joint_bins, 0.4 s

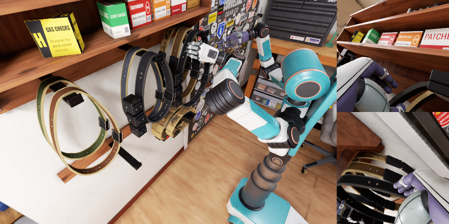R joints 76 47 -15 111 -87 76 -79, 495 -137 1312, -1 99 -12, 96 -3 -27, 93, tips 15 -10 122, 21 103 119, 4 105 123, -13 105 119, -28 101 98. L joints -35 143 71 122 28 -101 154, 559 132 1362, 98 -12 -13, -17 -82 -54, 30, tips 16 -24 122, 21 -70 123, 4 -69 123, -12 -68 120, -28 -71 108. Torso joints 332. Camera 73 841 1702, 51 -54 -67, -75 -66 -4

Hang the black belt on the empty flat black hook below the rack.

128 128 128 128 128 128 128 255 128 128 128 128 128 128 128 128 128 128 128 128 128 128 128 110 128 139 114 114 134 117 57 127 124 128 128 131 128 128 132 128 128 135 128 128 134 128 128
